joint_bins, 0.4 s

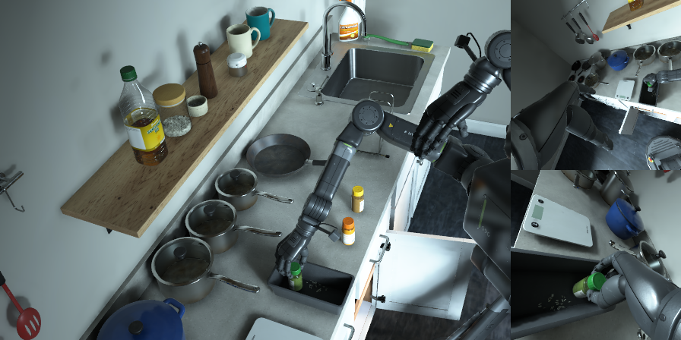R joints -60 140 33 93 85 -23 44, 563 -256 92, 0 0 -100, 97 26 0, 28, tips 14 26 124, 21 69 126, 3 70 125, -12 63 122, -28 66 109. L joints 163 -3 -94 34 -64 115 -137, 302 -4 686, 0 0 -100, -100 0 0, 96, tips 15 12 123, 21 -106 124, 4 -106 125, -13 -107 122, -28 -104 102. Torso joints 368. Camera 909 758 1439, -19 -73 -65, -94 33 -10

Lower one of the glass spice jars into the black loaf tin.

128 128 128 128 128 128 128 37 128 128 128 128 128 128 128 128 128 128 128 128 128 128 128 128 128 128 128 128 128 128 255 128 128 128 128 128 128 128 128 128 128 128 128 128 128 128 128
